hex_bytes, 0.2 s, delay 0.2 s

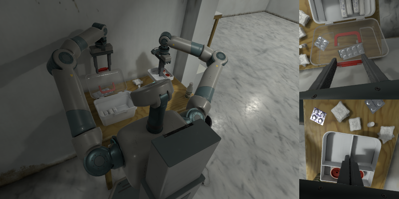R 139 729 1080, 1 100 1, -48 0 88, 1. L -239 679 1006, 0 100 0, -87 0 -49, 70. Base. Camera 903, 6 67 74, 100 -9 0

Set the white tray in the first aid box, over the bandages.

A5C755807800800800FFF800800800800800800759800800800
